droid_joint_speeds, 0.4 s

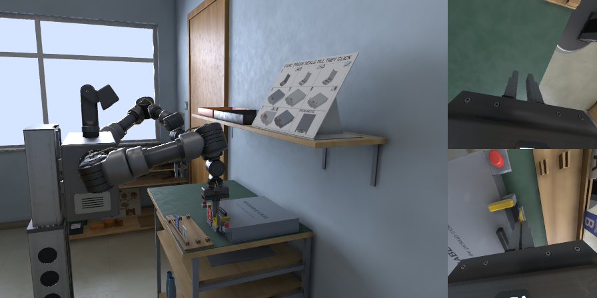R joints 107 11 -113 96 -68 14 85, 527 -96 864, 1 0 -100, -100 1 -1, 2. L joints 126 38 -121 119 -70 21 -102, 463 281 951, 0 0 -100, -100 -2 0, 18. Torso joints 636. Base. Camera 70 -1346 1381, 36 92 -17, 93 -37 1

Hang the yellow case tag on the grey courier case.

[-0.04, -0.01, -0.01, -0.01, 0.02, -0.04, 0.00, 0.97, 0.00, 0.00, 0.00, 0.00, 0.00, 0.00, 0.00, 0.84, 0.000, 0.000, 0.000, 0.000]
